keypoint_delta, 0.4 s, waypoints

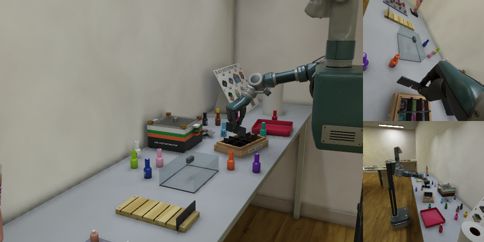R 233 455 1545, -9 99 -5, -89 -10 -44, 0, tips 15 38 124, 17 50 125, 6 45 63, -11 42 56, -22 42 51. Base. Camera 1488, 0 27 96, 100 2 0

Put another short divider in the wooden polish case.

R550509606502500499505500493t502512496i502490496m500499501r500500500l501500500 B500500500
